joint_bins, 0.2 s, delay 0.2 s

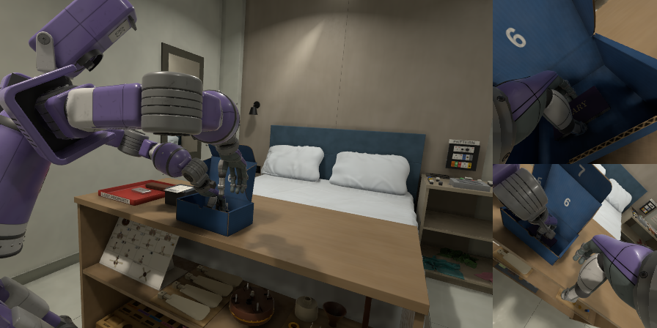R joints 145 82 -123 122 79 -55 23, 452 -295 982, -8 -3 -100, 94 34 -8, 68, tips 15 5 125, 21 88 125, 4 88 125, -12 89 122. L joints 98 -3 -99 69 37 -76 95, 562 -112 818, 0 -1 -100, -98 -18 0, 53, tips 15 -10 124, 21 -78 125, 4 -78 125, -13 -78 122. Torso joints 427. Base. Camera -109 -898 1192, 72 68 -15, 69 -72 6

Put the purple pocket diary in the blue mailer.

128 128 128 128 128 128 128 181 128 128 128 128 128 128 128 128 128 128 128 128 128 131 137 136 125 119 124 153 128 130 128 128 127 128 128 127 128 128 126 128 128 128 128 128
